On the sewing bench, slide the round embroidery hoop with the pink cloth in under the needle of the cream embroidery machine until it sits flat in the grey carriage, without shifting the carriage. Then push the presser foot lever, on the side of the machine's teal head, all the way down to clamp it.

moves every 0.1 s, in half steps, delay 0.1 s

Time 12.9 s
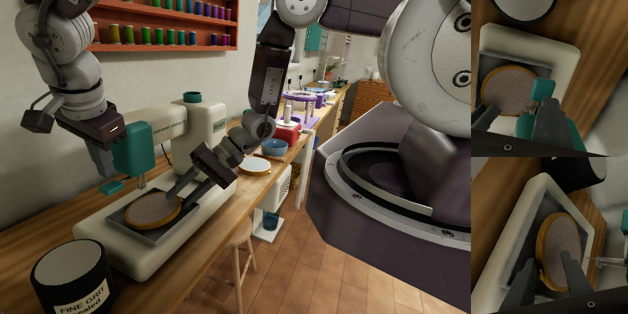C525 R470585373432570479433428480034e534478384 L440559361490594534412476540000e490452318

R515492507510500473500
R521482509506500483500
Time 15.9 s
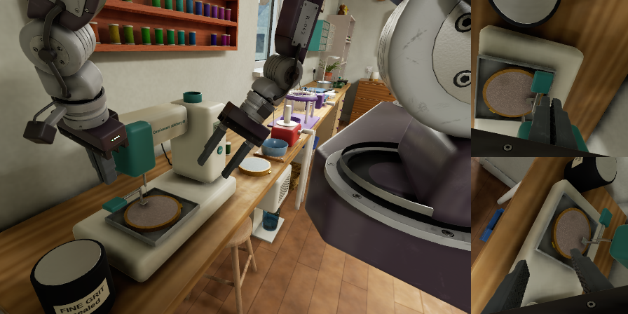C525 R492566380445582484421443477060e549449384 L441560360490593534412476541019e490452318

L505450487500500500520
L504472493
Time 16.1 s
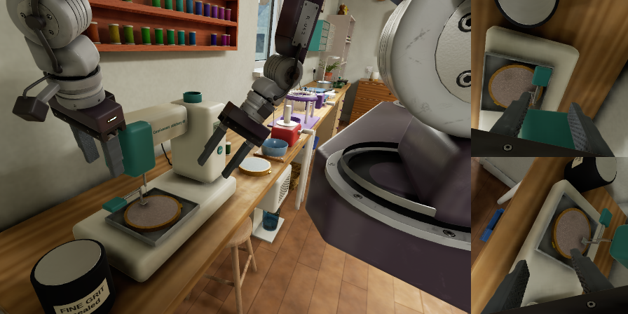C525 R492566380445582484422443477060e549450384 L442553358489593534412475540059e493447316

hold
hold
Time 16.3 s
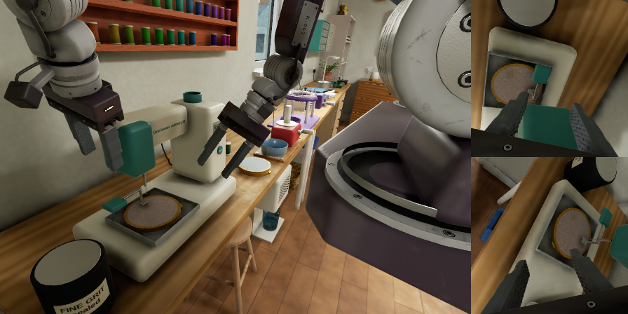C525 R492566380445582484421443477060e549450384 L442549357489593534412475540060e494445315

hold
hold
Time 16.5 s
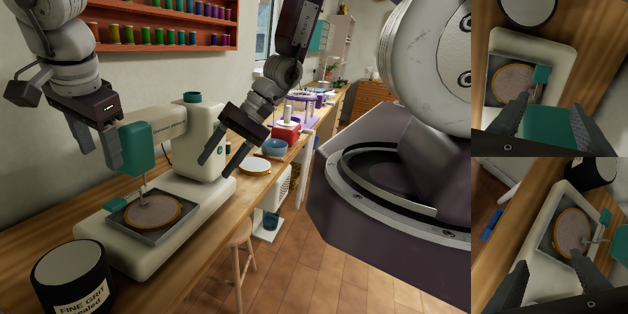C525 R492566380445582484421443477060e549450384 L442550357490593534412476540060e494445315

hold
hold
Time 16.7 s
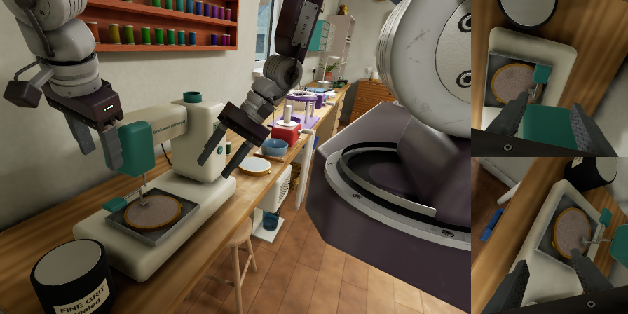C525 R492566380445582484421443477060e549450384 L442550357490593534412476540060e494445315

hold
hold
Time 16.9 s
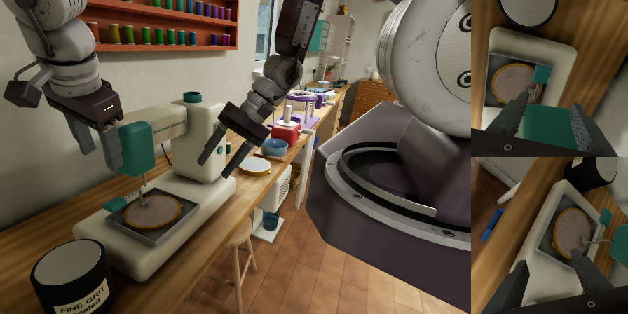C525 R492566380445582484421443477060e549450384 L442550357490593534412476540060e494445315

hold
hold
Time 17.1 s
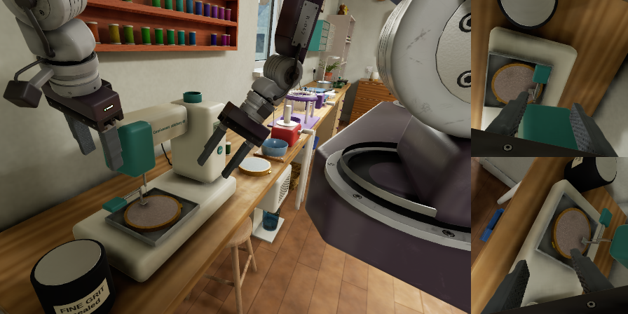C525 R492566380445582484421443477060e549450384 L442550357490593534412476540060e494445315

hold
hold
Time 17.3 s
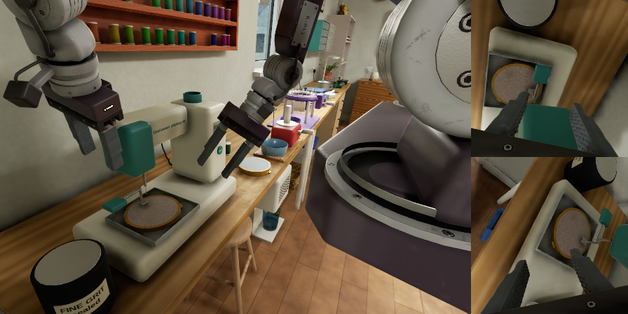C525 R492566380445582484421443477060e549450384 L442550357490593534412476540060e494445315

done
